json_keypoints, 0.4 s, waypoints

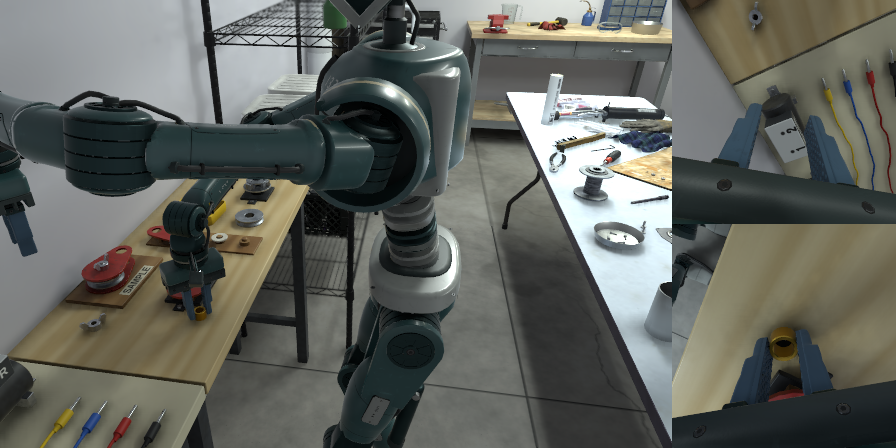R 382 128 19, 1 0 -100, 72 70 1, 24. L 560 299 266, 0 0 -100, -80 60 0, 41. Base. Camera -27 864 669, 15 -86 -49, -98 -17 0
{"right": {"points": [381.0, 128.2, 139.2, 366.5, 112.9, 19.1, 397.8, 143.2, 19.4]}, "left": {"points": [560.1, 299.1, 386.0, 535.5, 317.1, 266.1, 584.0, 280.8, 266.0]}, "base": [0.0, 0.0, 0.000]}

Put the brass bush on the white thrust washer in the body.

{"right": {"points": [388.3, 120.3, 230.8, 381.7, 113.2, 110.8, 396.6, 127.4, 110.9]}, "left": {"points": [560.0, 298.8, 386.1, 535.4, 316.8, 266.2, 583.9, 280.6, 266.1]}}
